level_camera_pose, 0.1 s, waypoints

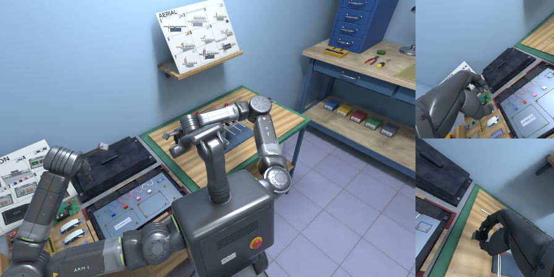R -174 781 844, -1 100 0, -50 0 87, 18, tips 9 30 124, 24 62 125, 7 65 126, -10 41 57, -22 41 52. L -457 616 545, -5 100 9, 53 10 -84, 35, tips 15 -22 124, 23 -72 125, 6 -72 125, -10 -40 66, -21 -39 60. Base. Camera 1739, -4 66 75, 100 6 0
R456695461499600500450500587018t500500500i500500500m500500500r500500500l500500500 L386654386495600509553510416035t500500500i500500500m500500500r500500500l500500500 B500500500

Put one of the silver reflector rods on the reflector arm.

R457695461500600500466500594003t512522493i497490497m499488495r500501499l501500500 L386654386495599509553510416034t501500500m500501500r499500500l499500499
